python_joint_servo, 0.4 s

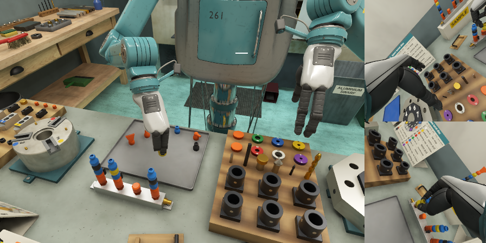R joints 42 24 -44 99 35 -75 17, 511 -95 157, -1 0 -100, 86 50 -1, 1, tips 15 35 124, 16 57 125, 6 44 65. L joints 39 40 -37 134 31 -105 53, 417 193 248, 0 0 -100, -100 0 0, 96, tips 15 12 123, 21 -106 124, 4 -106 125. Torso joints 431. Base. Camera 844 64 533, -74 -23 -63, -28 96 -2
right.servo_j([0.731, 0.415, -0.763, 1.732, 0.603, -1.313, 0.291])
right.gripper.move(0.001)
right.move_thumb(0.015, 0.035, 0.124)
right.move_index(0.016, 0.057, 0.125)
right.move_middle(0.006, 0.044, 0.065)
left.servo_j([0.682, 0.690, -0.640, 2.342, 0.546, -1.832, 0.928])
left.gripper.move(0.096)
left.move_thumb(0.015, 0.012, 0.123)
left.move_index(0.021, -0.106, 0.124)
left.move_middle(0.004, -0.106, 0.125)
torso.move(0.431)
base.move(0.000, 0.000, 0.000)

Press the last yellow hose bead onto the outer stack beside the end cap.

right.servo_j([0.863, 0.342, -0.747, 1.479, 0.667, -1.256, 0.169])
right.gripper.move(0.000)
right.move_thumb(0.017, 0.050, 0.119)
right.move_index(0.019, 0.043, 0.120)
right.move_middle(0.006, 0.045, 0.062)
left.servo_j([0.682, 0.690, -0.639, 2.342, 0.547, -1.831, 0.929])
